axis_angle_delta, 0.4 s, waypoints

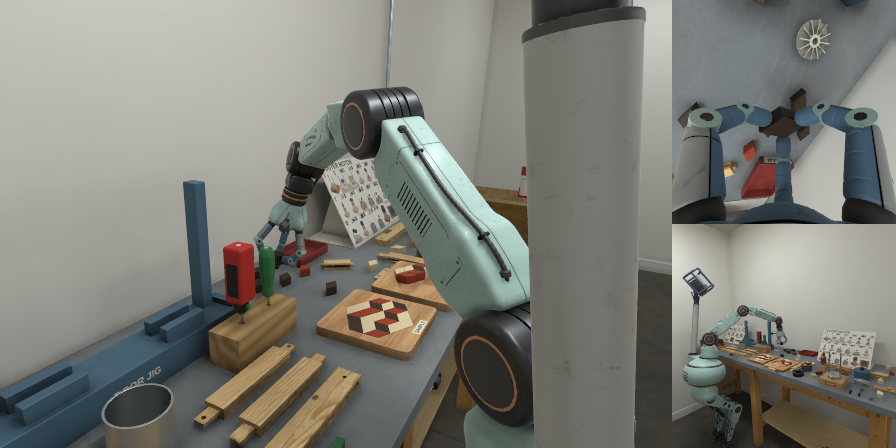R 544 -331 104, 26 11 -96, 97 -7 25, 29, tips 0 -23 132, 20 10 132, -20 11 132. Base. Camera -36 468 487, 44 -85 -29, -88 -47 2

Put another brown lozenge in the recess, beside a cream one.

position: -8.3 -8.5 0.7; rotation: 0.00 0.00 -1.00 26.9; gripper: 1.4; thumb: 0.0 0.0 0.0; index: -0.4 0.0 -0.2; middle: 0.2 -0.1 -0.1
base: 0.0 0.0 0.0
